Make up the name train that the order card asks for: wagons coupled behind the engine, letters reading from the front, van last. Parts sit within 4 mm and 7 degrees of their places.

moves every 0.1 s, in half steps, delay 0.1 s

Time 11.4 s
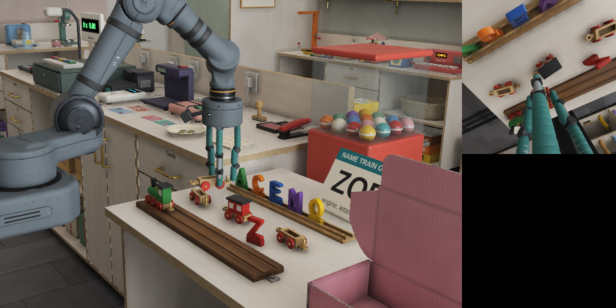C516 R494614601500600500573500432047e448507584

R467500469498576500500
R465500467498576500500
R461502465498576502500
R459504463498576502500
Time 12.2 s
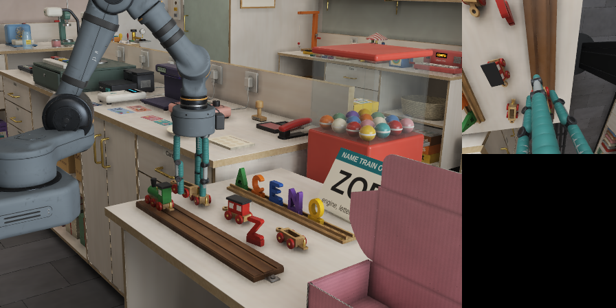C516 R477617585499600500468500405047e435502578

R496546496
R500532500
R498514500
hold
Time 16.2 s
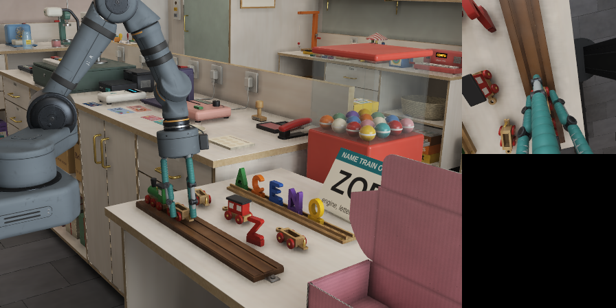C516 R473631585510598486459491409048e435507587

hold
hold
R500502500498500500516
hold
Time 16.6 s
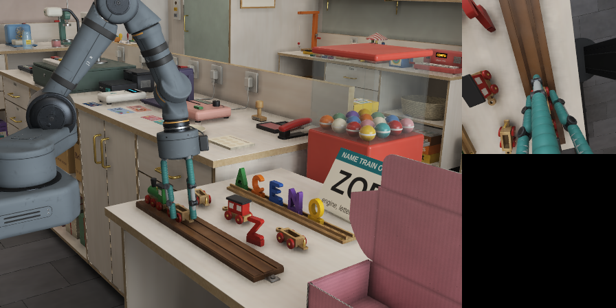C516 R473631585511598486459491409048e435508588

hold
hold
R500496500
R500480500
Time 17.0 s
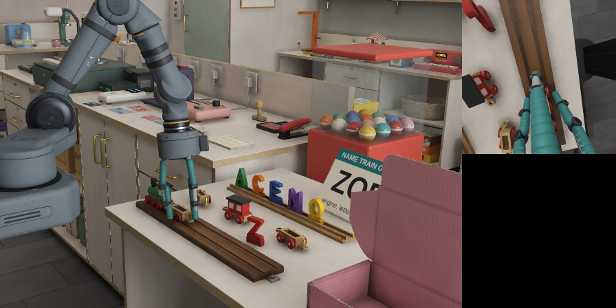C516 R473631585511598485459490409064e436508588

R500460504502500500500
R505440522504504502500
R511434544506508504500
R520452576512514506500
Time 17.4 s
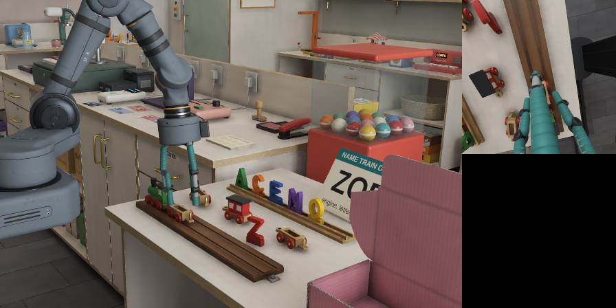C516 R474621588510599487457492410064e430504586

R525474597516520510500
R529494605516520510500
R529506605514518510500
R522520591512514508500
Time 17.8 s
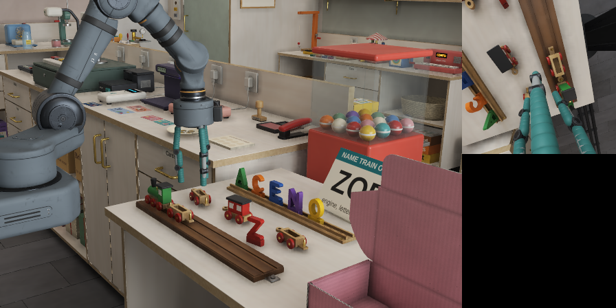C516 R479616606504600494447497415064e433505591

R520532570510510504500
R511538538
R504534514
R500520502
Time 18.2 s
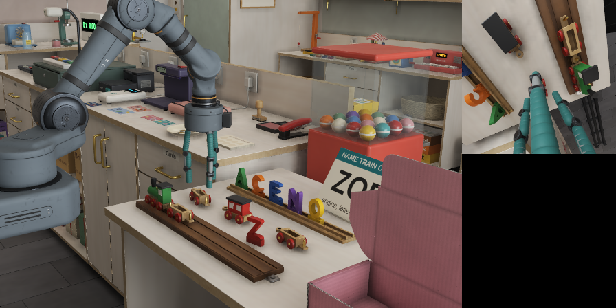C516 R483623621500600500441500419064e442512598

hold
hold
hold
R502516500
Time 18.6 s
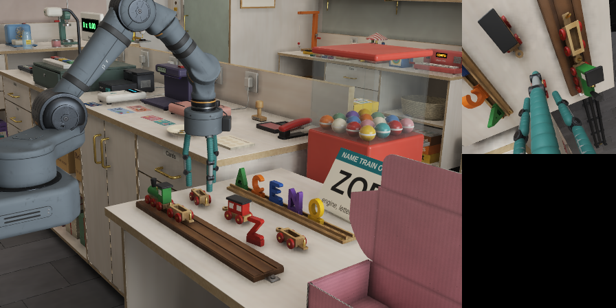C516 R483625621500600501441501419064e442513598

R502532498
R502538498
R502538500
R500532500
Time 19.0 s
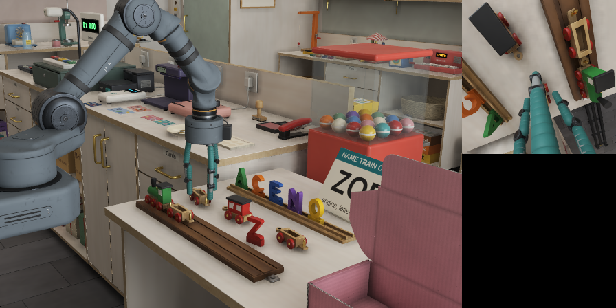C516 R483631620500600501441501419064e445515599

R500524500
R500512500500502498500
hold
hold
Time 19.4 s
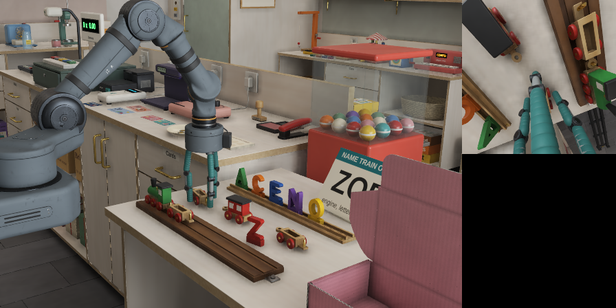C516 R483636620500600501440501420064e447518601

R500500500500500500477
R500500500
hold
hold
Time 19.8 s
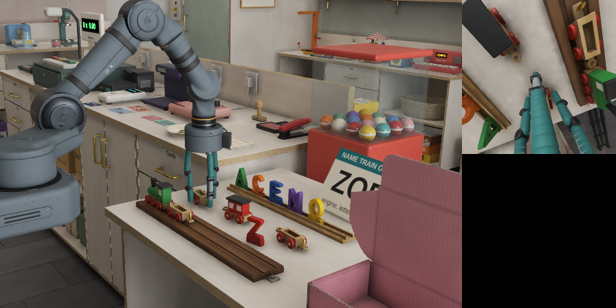C516 R483635620501600501440501420056e447518601

hold
hold
hold
hold
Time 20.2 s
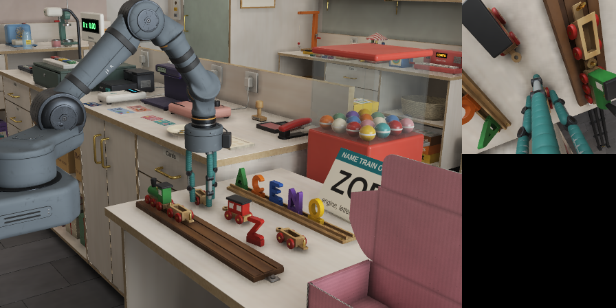C516 R483635620501600501440501420048e447518601

R500500500500500500490
hold
hold
hold
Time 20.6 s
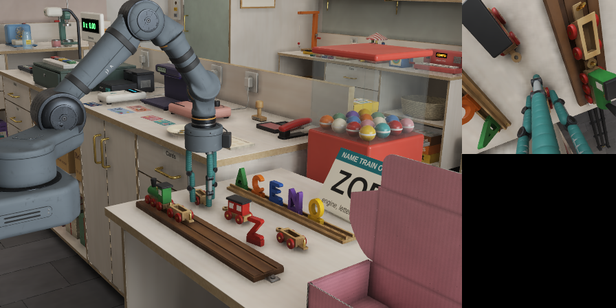C516 R483635620501600501440501420048e447518601

hold
R500478496
R502454488500498500500
R503444456500494500500e475468465
R506448420500492500500
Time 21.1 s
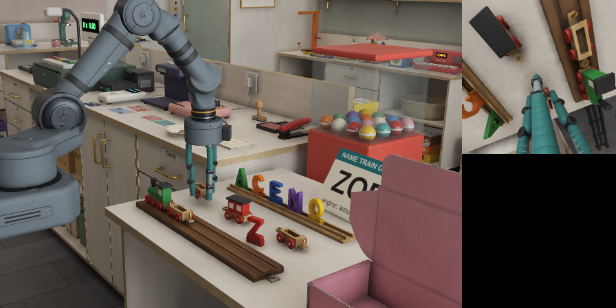C516 R483629618501600501441501419047e445515599

R509464398500490500500
R511482386498488500500
R511494384498486502500
R509496384498486500500
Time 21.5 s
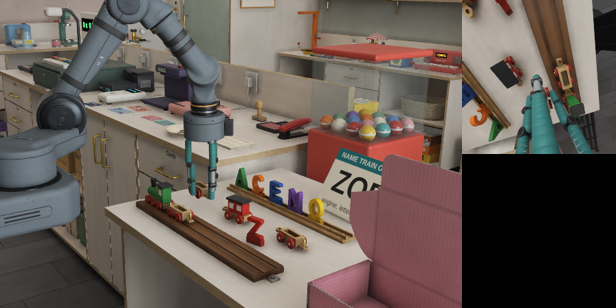C516 R485622599502600502447502415047e441508586

R509498384498488500500
R509500392498490500500
R508510414498494500500
R506520440
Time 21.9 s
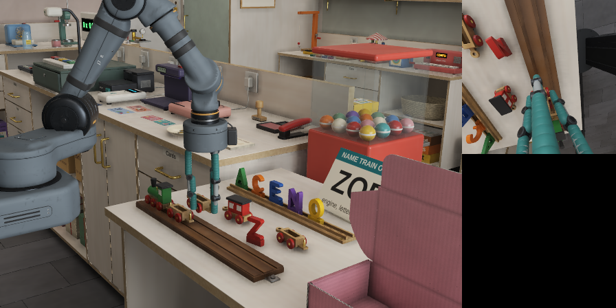C516 R487622571502600502456502410047e444505573

R503526468498498500500
R502526490
R500516500
hold
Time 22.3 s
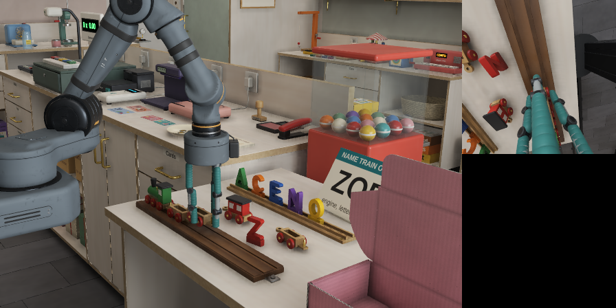C516 R487627565501600501457502410047e449507569

hold
hold
R498502500
R498504498
R498506498
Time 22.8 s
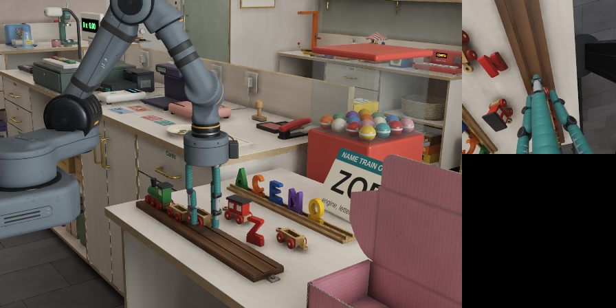C516 R487627566502600501457502410047e449507569

R500508500
R500510500
R500510500
R500512500
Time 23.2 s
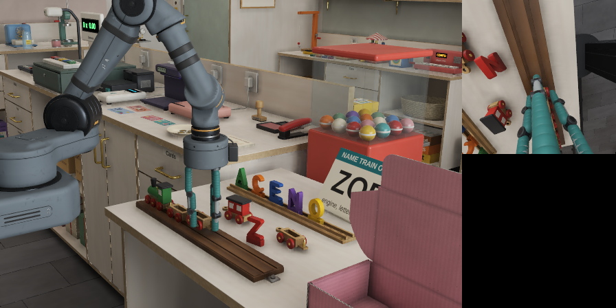C516 R487629565502600501457502410047e450508569

R500512500
R500510500
R500506500
hold
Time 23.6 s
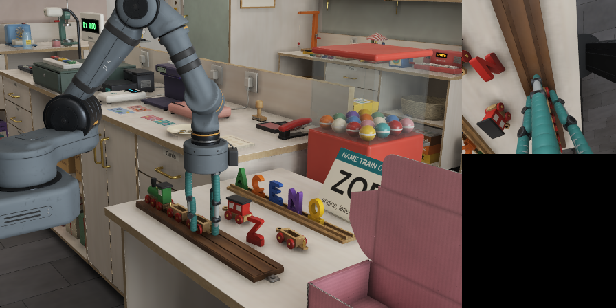C516 R487632565502600501457502410047e452509568

hold
R500502500500500500516
hold
hold
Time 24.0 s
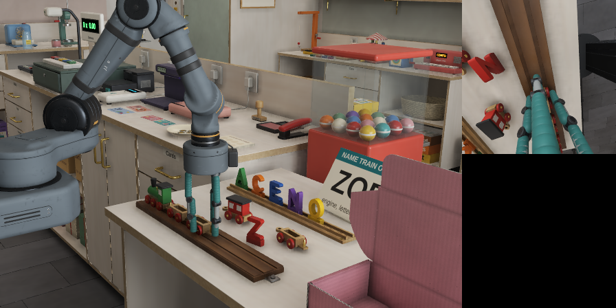C516 R487632565502600501457502410051e452509568

hold
hold
hold
R500496500
R502478500
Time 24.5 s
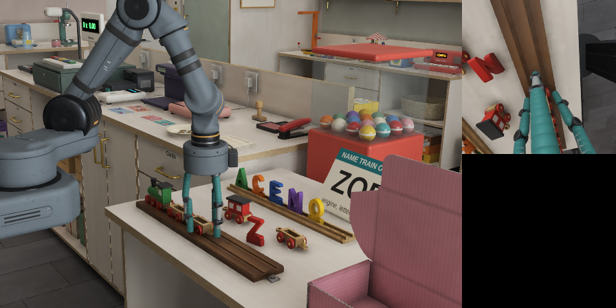C516 R487632565502600501457502410064e452509568

R508460498
R538448491
R568448486500502502500
R594462482
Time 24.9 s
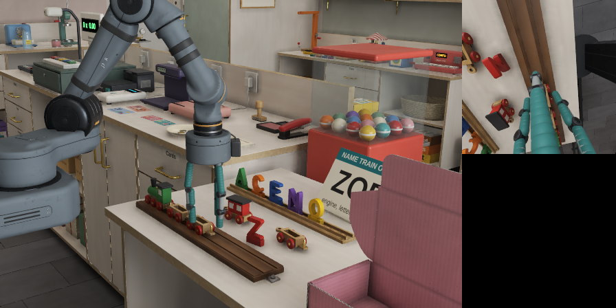C516 R490625565502600501457502410064e449506568

R605478479500504502500
R609488477
R609492477502504500500
R609494477
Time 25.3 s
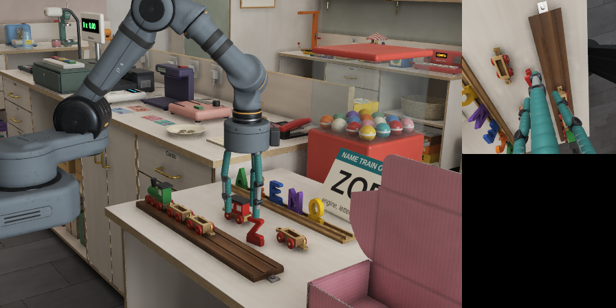C516 R511618560500600500455500411064e462511564

R607498479500504498500
R596510481
R576524484
R544534491
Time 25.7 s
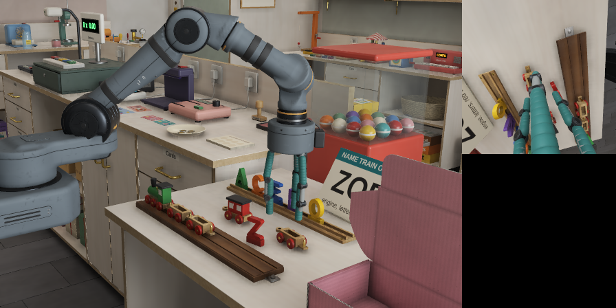C516 R534618555499600500452500412064e479522558

R516534498
R502520502
hold
hold
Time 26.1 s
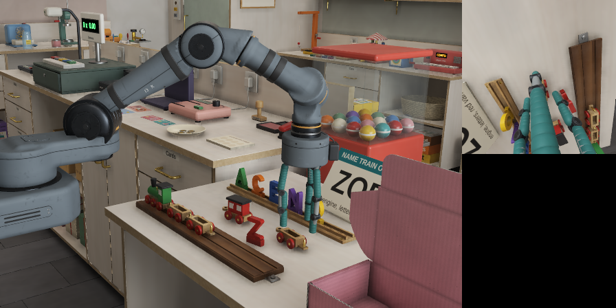C516 R539625554500600500452500412064e485528557

hold
R500516500
R500532498
R500540498
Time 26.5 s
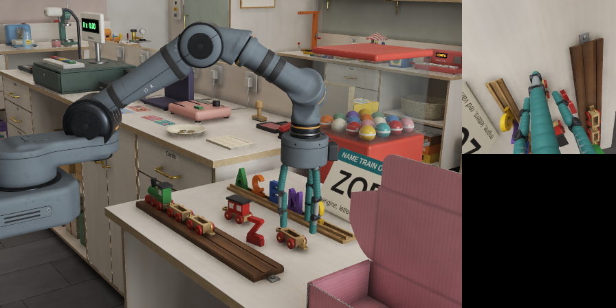C516 R539625554500600500452501412064e485528557

R500540498
R500532500498500500500
R500524500
R500512500500500500500
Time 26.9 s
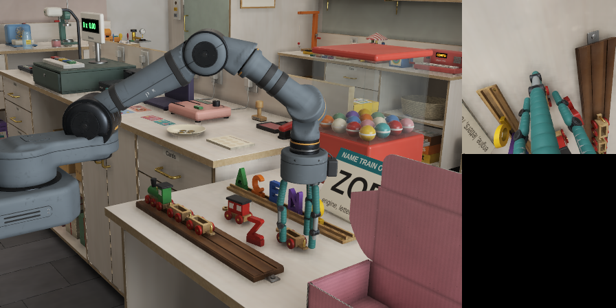C516 R539634553500600500452500412064e487532557

R500504500
hold
R500500500500500500477
hold
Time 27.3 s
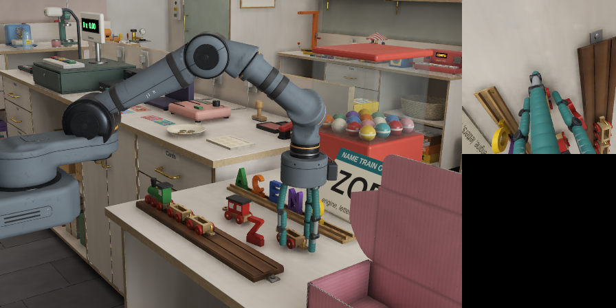C516 R539636553500600500452500412064e488533557

hold
hold
hold
hold
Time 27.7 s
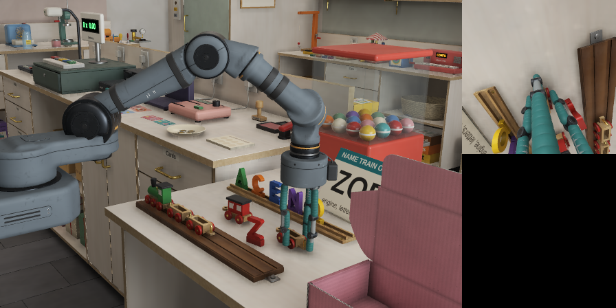C516 R539636553500600500452500412048e488533557

hold
R500500500500500500490
hold
hold
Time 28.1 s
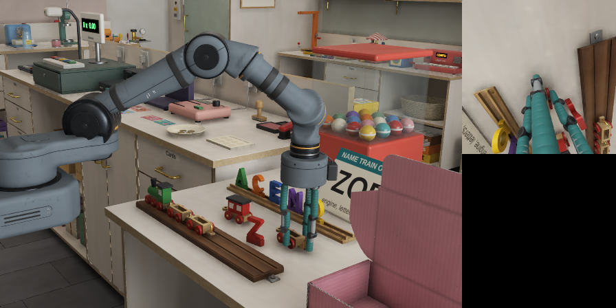C516 R539636553500600500452500412048e488533557

hold
hold
R500478500
R498452500
R488426498
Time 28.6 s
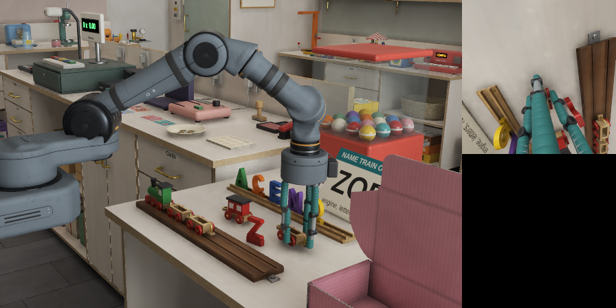C516 R539634553500600500452500412047e487532557

R474414495500498500500
R442428490
R410454484500496502500
R393478481500494502500
